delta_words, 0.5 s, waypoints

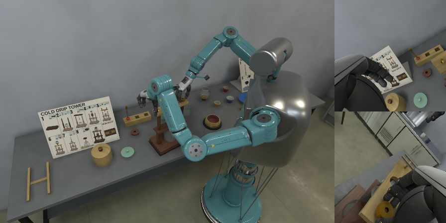R 107 774 1015, 0 100 0, -81 0 -59, 31, tips 14 23 125, 21 69 126, 4 68 125. L -75 657 777, 1 100 0, 70 0 -72, 74, tips 15 -2 124, 21 -91 126, 4 -91 125. Base. Camera 1104, 1 65 76, 100 -2 0

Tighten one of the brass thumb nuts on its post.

R right 0 ccw 28 open 5t501498500i500503499m500503500 L right 0 open 1t500500500i500500500m500500500
